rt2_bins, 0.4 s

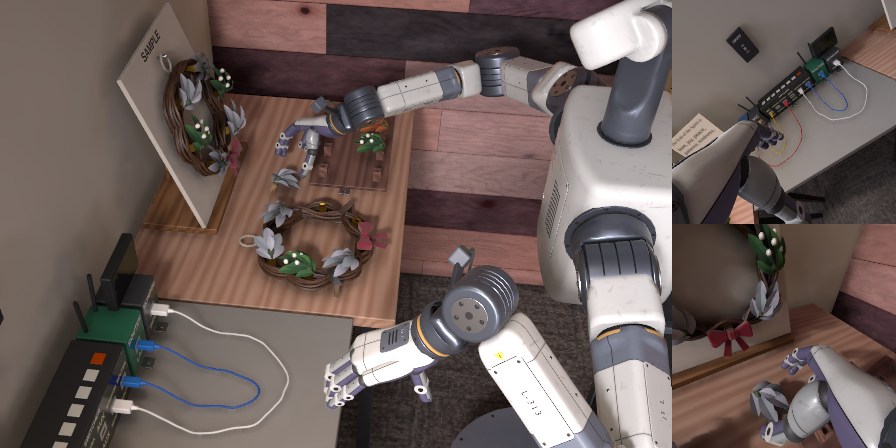R 626 -366 58, 40 34 -85, 65 -76 0, 79, tips 15 0 124, 24 94 125, 6 93 125, -10 40 66, -22 39 60. L 381 402 284, 0 0 -100, -100 0 0, 96, tips 15 12 123, 21 -106 124, 4 -106 125, -13 -107 122, -28 -104 102. Base. Camera 371 1054 1141, 8 -75 -66, -99 -12 1

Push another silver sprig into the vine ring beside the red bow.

0 135 134 113 128 128 126 78 128 133 128 128 122 128 128 124 128 128 128 128 128 128 128 128 128 128 128 128 128 0 128 128 128 128 128 128 128 128 128 128 128 128 128 128 128 128 128 128
